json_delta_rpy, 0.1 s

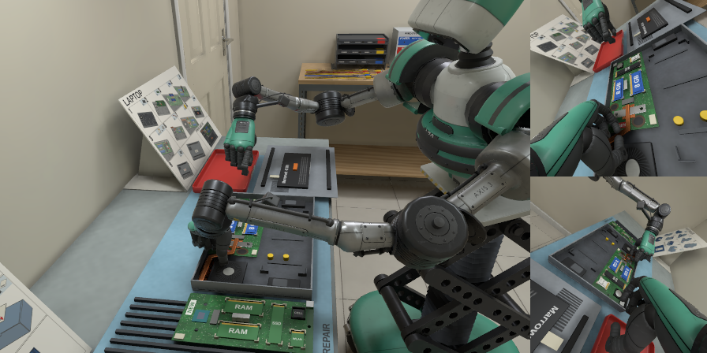R 565 -122 877, 1 0 -100, 23 97 1, 23, tips 16 20 106, 17 74 108, 6 43 74, -10 40 66, -22 39 60. L 640 151 818, -2 0 -100, -17 98 1, 0, tips 18 -36 105, 19 -55 108, 7 -43 67, -10 -40 59, -21 -40 54. Base. Camera 606 769 1330, -9 -88 -47, -99 11 -2

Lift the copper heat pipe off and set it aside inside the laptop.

{"left": {"position": {"x": 0.0, "y": 0.0, "z": 6.9}}}
